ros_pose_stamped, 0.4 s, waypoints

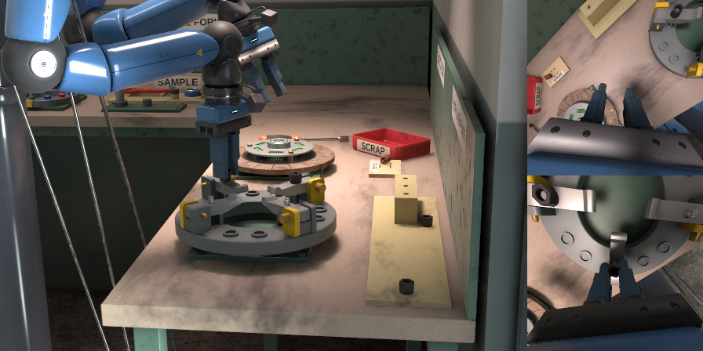R 296 -115 109, 0 0 -100, -68 -73 0, 18. L 400 66 208, 38 -18 -91, -85 -45 -27, 30. Base. Camera 228 -1557 511, 9 96 -28, 99 -10 -2
right_pose: {position: {x: 0.2961, y: -0.1151, z: 0.1090}, orientation: {x: 0.930, y: -0.367, z: 0.000, w: 0.001}}
right_gripper: {position: 0.0176}
left_pose: {position: {x: 0.3998, y: 0.0663, z: 0.2076}, orientation: {x: -0.824, y: 0.524, z: -0.215, w: 0.024}}
left_gripper: {position: 0.0301}
base: {forward: 0.0000, left: 0.0000, turn_left: 0.000}

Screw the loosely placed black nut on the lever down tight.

right_pose: {position: {x: 0.2966, y: -0.1144, z: 0.1087}, orientation: {x: 0.672, y: -0.741, z: 0.000, w: 0.000}}
right_gripper: {position: 0.0000}
left_pose: {position: {x: 0.4001, y: 0.0663, z: 0.2075}, orientation: {x: -0.824, y: 0.524, z: -0.215, w: 0.024}}
base: {forward: 0.0001, left: -0.0001, turn_left: 0.000}
